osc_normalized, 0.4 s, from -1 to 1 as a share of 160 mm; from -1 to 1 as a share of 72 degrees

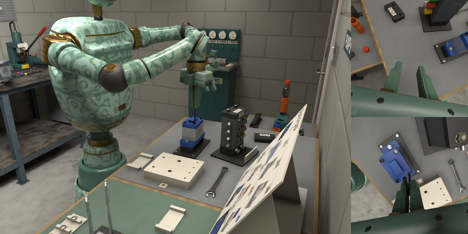R 557 -108 194, 0 1 -100, 95 -31 0, 5. L 516 173 176, 48 -32 -82, -54 -84 0, 30. Base. Camera 908 -999 506, -41 84 -35, 90 43 0

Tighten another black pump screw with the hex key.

[0.004, -0.001, -0.019, 0.000, 0.000, -0.259, 1.00, 0.000, 0.000, 0.000, 0.000, 0.000, 0.000, 0.46, 0.000, 0.000, 0.000]
